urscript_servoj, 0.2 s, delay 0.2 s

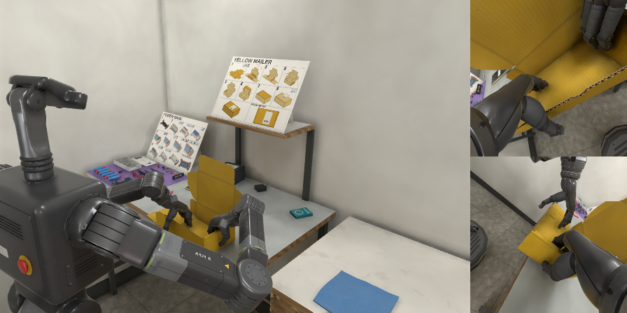R joints 44 48 -41 95 94 -71 -52, 459 -186 29, 3 13 -99, 17 98 13, 17, tips 16 37 121, 20 68 125, 4 68 124, -13 67 122, -28 67 110. L joints 53 16 -60 104 28 -94 52, 462 4 23, -10 3 -99, -97 21 11, 96, tips 16 8 123, 21 -104 125, 4 -106 125, -13 -107 122, -28 -104 103. Torso joints 294. Base. Camera -376 -771 720, 80 49 -34, 53 -85 0
servoj([0.7700, 0.8313, -0.7188, 1.6584, 1.6468, -1.2396, -0.9062]) # right
rq_move(211) # right
set_thumb([0.016, 0.037, 0.121]) # right
set_index([0.020, 0.068, 0.125]) # right
set_middle([0.004, 0.068, 0.124]) # right
set_ring([-0.013, 0.067, 0.122]) # right
set_little([-0.028, 0.067, 0.110]) # right
servoj([0.9170, 0.2801, -1.0496, 1.8112, 0.4936, -1.6442, 0.9063]) # left
rq_move(0) # left
set_thumb([0.016, 0.008, 0.123]) # left
set_index([0.021, -0.104, 0.125]) # left
set_middle([0.004, -0.106, 0.125]) # left
set_ring([-0.013, -0.107, 0.122]) # left
set_little([-0.028, -0.104, 0.103]) # left
set_torso([0.294])
set_base([0.000, 0.000, 0.0000])

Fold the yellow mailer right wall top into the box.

servoj([0.7663, 0.8329, -0.7227, 1.6523, 1.6424, -1.2436, -0.9099]) # right
rq_move(255) # right
set_thumb([0.018, 0.060, 0.111]) # right
set_index([0.020, 0.046, 0.118]) # right
set_middle([0.005, 0.058, 0.120]) # right
set_ring([-0.012, 0.061, 0.120]) # right
set_little([-0.028, 0.064, 0.109]) # right
servoj([0.9101, 0.2708, -1.0491, 1.7725, 0.5401, -1.6417, 0.8820]) # left
rq_move(4) # left
set_thumb([0.015, 0.007, 0.123]) # left
set_index([0.021, -0.106, 0.124]) # left
set_middle([0.009, -0.100, 0.128]) # left
set_little([-0.028, -0.105, 0.102]) # left
